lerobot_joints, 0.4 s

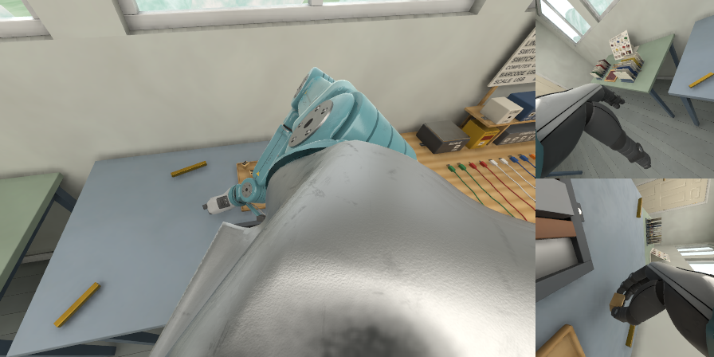R joints 38 72 -101 107 -39 -41 71, 346 -397 48, 40 -46 -79, 75 66 0, 23, tips 15 28 124, 24 65 126, 7 66 125. L joints 34 50 -7 132 52 -107 37, 407 310 380, 0 0 -100, -100 0 0, 96, tips 15 12 123, 21 -106 124, 4 -106 125. Torso joints 495. Base. Head -70 51. Camera 48 -72 687, 22 -60 -77, -94 -34 0
{"right_j1.pos": 37.7, "right_j2.pos": 72.1, "right_j3.pos": -100.6, "right_j4.pos": 106.7, "right_j5.pos": -39.3, "right_j6.pos": -41.0, "right_j7.pos": 71.0, "right_grip.pos": 24, "right_thumb_x.pos": 15.2, "right_thumb_y.pos": 27.6, "right_thumb_z.pos": 124.2, "right_index_x.pos": 24.1, "right_index_y.pos": 65.3, "right_index_z.pos": 125.7, "right_middle_x.pos": 6.7, "right_middle_y.pos": 66.1, "right_middle_z.pos": 124.8, "left_j1.pos": 33.6, "left_j2.pos": 50.1, "left_j3.pos": -7.2, "left_j4.pos": 132.2, "left_j5.pos": 51.5, "left_j6.pos": -107.2, "left_j7.pos": 37.0, "left_grip.pos": 100, "left_thumb_x.pos": 15.2, "left_thumb_y.pos": 12.0, "left_thumb_z.pos": 123.1, "left_index_x.pos": 21.2, "left_index_y.pos": -105.7, "left_index_z.pos": 124.2, "left_middle_x.pos": 4.1, "left_middle_y.pos": -106.2, "left_middle_z.pos": 125.3, "t1.pos": 494.6, "forward.pos": 0.0, "left.pos": 0.0, "turn_left.pos": 0.0, "pan.pos": -69.9, "tilt.pos": 50.6}

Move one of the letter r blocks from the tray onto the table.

{"right_j1.pos": 35.0, "right_j2.pos": 67.8, "right_j3.pos": -100.2, "right_j4.pos": 101.3, "right_j5.pos": -42.8, "right_j6.pos": -42.9, "right_j7.pos": 74.1, "right_grip.pos": 9, "right_thumb_x.pos": 17.2, "right_thumb_y.pos": 35.6, "right_thumb_z.pos": 122.2, "right_index_x.pos": 23.1, "right_index_y.pos": 60.3, "right_index_z.pos": 124.7, "right_middle_x.pos": 5.7, "right_middle_y.pos": 63.1, "right_middle_z.pos": 123.8, "left_j1.pos": 33.4, "left_j2.pos": 50.2, "left_j3.pos": -7.2, "left_j4.pos": 132.2, "left_j5.pos": 51.5, "left_j6.pos": -107.0, "left_j7.pos": 37.0, "left_grip.pos": 100, "left_thumb_x.pos": 15.2, "left_thumb_y.pos": 12.0, "left_thumb_z.pos": 123.1, "left_index_x.pos": 21.2, "left_index_y.pos": -105.7, "left_index_z.pos": 124.2, "left_middle_x.pos": 4.1, "left_middle_y.pos": -106.2, "left_middle_z.pos": 125.3, "t1.pos": 494.9, "forward.pos": -0.1, "left.pos": 0.0, "turn_left.pos": 0.0, "pan.pos": -69.9, "tilt.pos": 50.6}
